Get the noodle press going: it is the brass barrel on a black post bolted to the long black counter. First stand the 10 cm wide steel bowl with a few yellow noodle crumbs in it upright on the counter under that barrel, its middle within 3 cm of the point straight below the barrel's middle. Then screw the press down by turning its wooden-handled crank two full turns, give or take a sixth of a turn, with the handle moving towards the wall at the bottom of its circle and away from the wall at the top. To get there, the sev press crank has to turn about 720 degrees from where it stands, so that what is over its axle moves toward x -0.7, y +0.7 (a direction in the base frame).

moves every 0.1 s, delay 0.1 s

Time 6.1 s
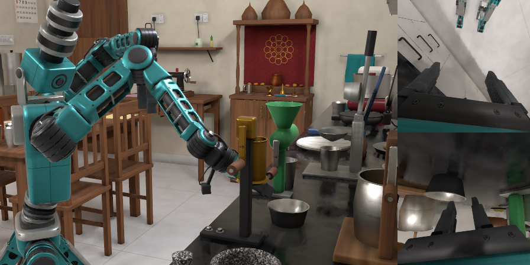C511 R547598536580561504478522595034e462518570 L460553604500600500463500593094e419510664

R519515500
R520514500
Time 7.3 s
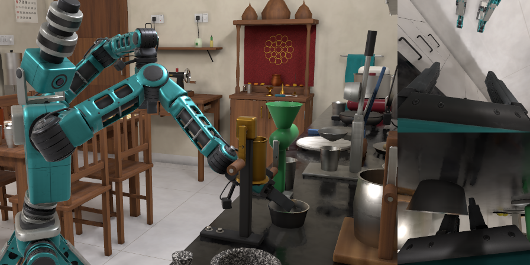C511 R559607536580560504478522595016e469528569 L460553604500600500463500593094e419510664

hold
R499499500
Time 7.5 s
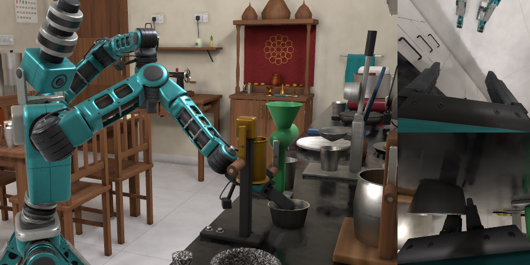C511 R559607536580560504478522595014e469528569 L460553604500600500463500593094e419510664

R496496502
R493493504
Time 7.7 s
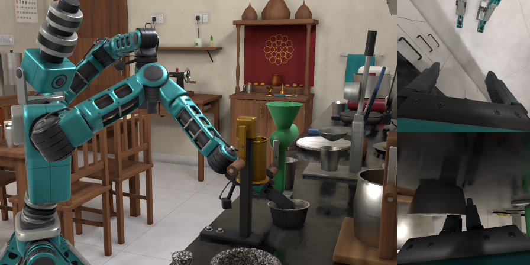C511 R558607536580560504479522595014e468527569 L460553604500600500463500593094e419510664

R490494503500501500500 L500500500
R488497502
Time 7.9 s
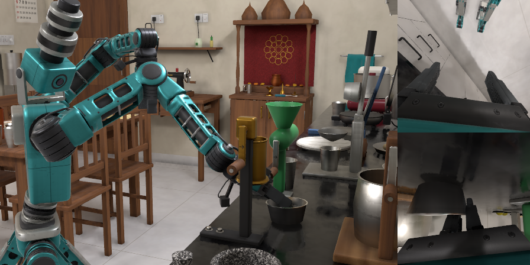C511 R556605537580560504479522595014e466526571 L460553604500600500463500593094e419510664

R492499501500501500500
hold
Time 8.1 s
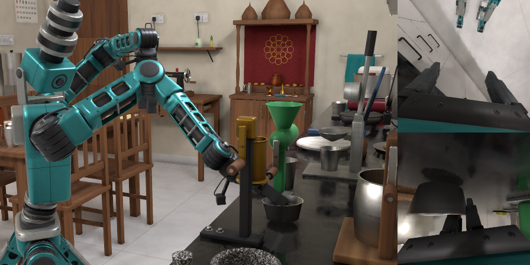C511 R554605537580560503480522595014e465526572 L460553604500600500463500593094e419510664

hold
hold
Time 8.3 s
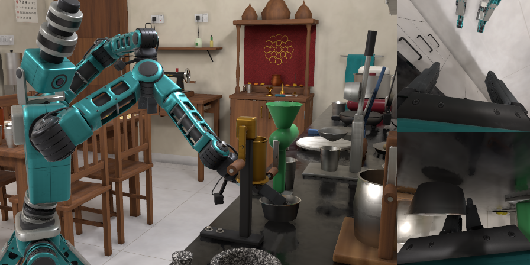C511 R554605537580560503480522596014e465526572 L460553604500600500463500593094e419510664

hold
R494500500500501500500
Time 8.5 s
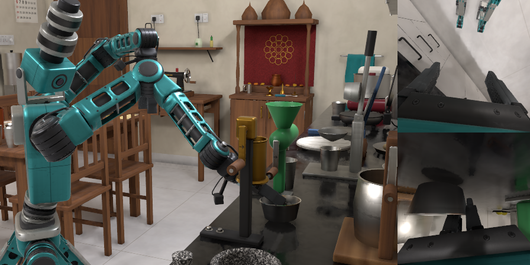C511 R554605537580560503480522596014e465526572 L460553604500600500463500593094e419510664

R487500500500502500500
R477498499500503499500e489490506
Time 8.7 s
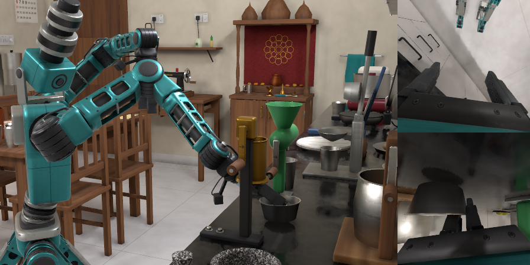C511 R552605537580560502481521596014e464525574 L461553604500600500463500593094e419510664

R470499496500504500500e487484502
R469500488500504500500e490488501
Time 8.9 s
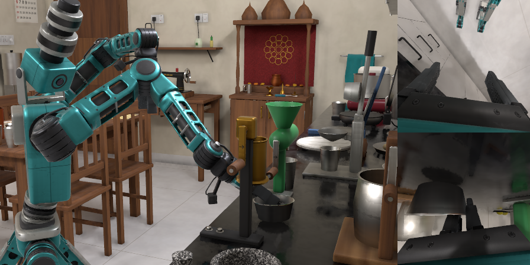C511 R548604537580560501483522596014e462524574 L461553604500600500463500593094e419510664

R473501481500504500500e496495499
R484501477
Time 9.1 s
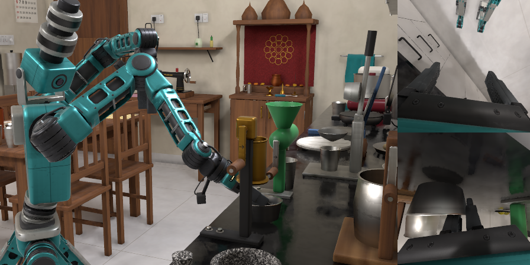C511 R539605534580560498487522597014e460521575 L460553604500600500463500593094e419510664

R494502478
R499505484
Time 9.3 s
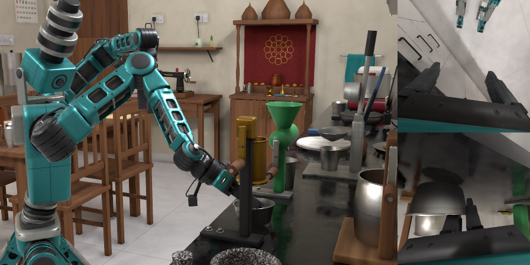C511 R537605529580560497488521597014e462521572 L460553604500600500463500593094e419510664

R500506490
R500504496499501500500
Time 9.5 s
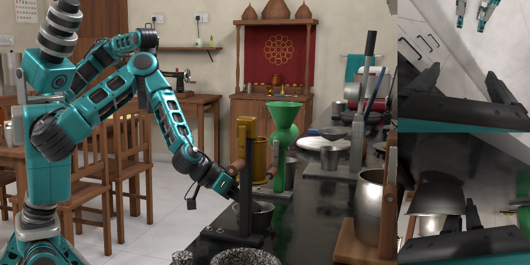C511 R536605526580560497488521597014e463521571 L460553604500600500463500593094e419510664

hold
R500500500
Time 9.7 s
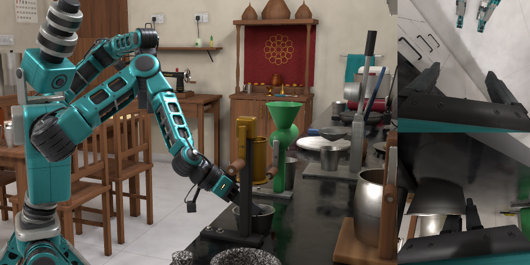C511 R536607525580560496489522597014e463522571 L460553604500600500463500593094e419510664

hold
R500500500500500500519
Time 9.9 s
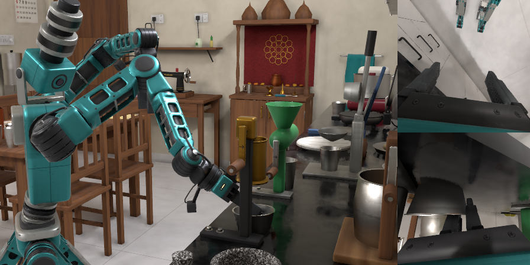C511 R536607525580560496489522597014e463522571 L460553604500600500463500593094e419510664

hold
hold
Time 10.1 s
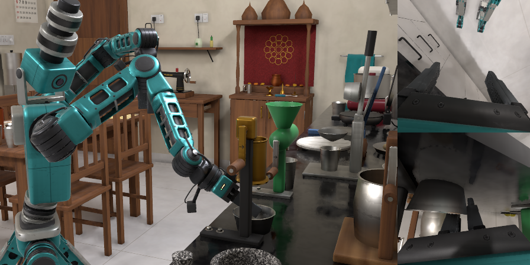C511 R536607525580560496489522597027e463522571 L460553604500600500463500593094e419510664

hold
R499499500
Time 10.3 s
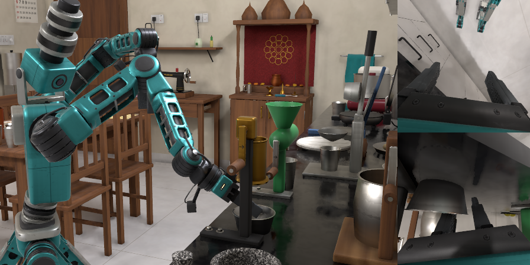C511 R536607525580560496489522597033e463522571 L460553604500600500463500593094e419510664

R493495500
R486490500
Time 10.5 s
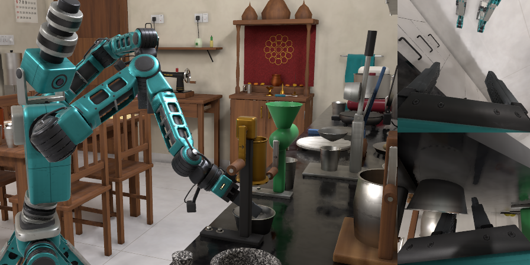C511 R535606525580560496489522597033e462521572 L461553604500600500463500593094e419510664

R480484501
R476481501501500500500
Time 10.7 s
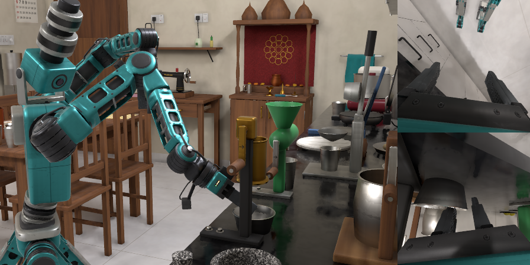C511 R531602525580560496489522597033e459518573 L461553604500600500463500593094e419510664

R477482499504502500500
R480486498507505500503e485478492
